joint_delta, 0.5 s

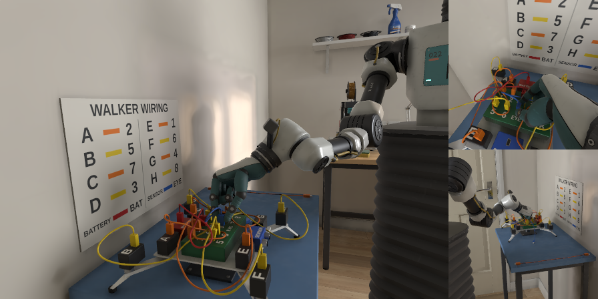R joints 44 -8 49 -38 -49 88, 729 -193 103, 51 24 -83, 50 -86 7, 0, tips 15 36 124, 16 57 126, 7 45 63, -10 43 56, -22 42 51. Torso joints 369. Base. Camera 1038 221 324, -60 -78 -16, -79 62 -4

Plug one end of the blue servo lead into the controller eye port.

R500500484493506516500t505535482i507466481m500500500r500500500l500500500 B500500500
